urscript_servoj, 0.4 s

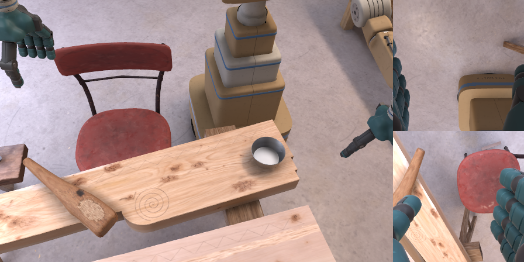R joints 15 90 53 -97 92 -16, 379 -816 973, 10 -7 -99, -95 29 -11, 108, tips 0 -68 181, 43 65 183, 14 65 183, -14 65 183, -43 65 183. L joints 57 12 32 14 -85 94, 680 241 683, 0 0 -100, 0 -100 0, 156, tips 0 97 180, 43 -93 183, 14 -93 183, -14 -93 183, -43 -93 183. Torso joints 441. Camera 1226 -487 1699, -58 12 -81, 19 98 1
servoj([0.2545, 1.5703, 0.9273, -1.6900, 1.6107, -0.2809]) # right
rq_move(80) # right
set_thumb([0.000, -0.068, 0.181]) # right
set_index([0.043, 0.065, 0.183]) # right
set_middle([0.014, 0.065, 0.183]) # right
set_ring([-0.014, 0.065, 0.183]) # right
set_little([-0.043, 0.065, 0.183]) # right
servoj([0.9895, 0.2085, 0.5541, 0.2467, -1.4801, 1.6379]) # left
rq_move(0) # left
set_thumb([0.000, 0.097, 0.180]) # left
set_index([0.043, -0.093, 0.183]) # left
set_middle([0.014, -0.093, 0.183]) # left
set_ring([-0.014, -0.093, 0.183]) # left
set_little([-0.043, -0.093, 0.183]) # left
set_torso([0.441])

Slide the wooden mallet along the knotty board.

servoj([0.4381, 1.4659, 0.9433, -1.8757, 1.6544, -0.6851]) # right
rq_move(82) # right
set_thumb([0.000, -0.067, 0.181]) # right
set_index([0.043, 0.064, 0.183]) # right
set_middle([0.014, 0.064, 0.183]) # right
set_ring([-0.014, 0.064, 0.183]) # right
set_little([-0.043, 0.064, 0.183]) # right
servoj([0.9889, 0.2088, 0.5557, 0.2478, -1.4817, 1.6375]) # left
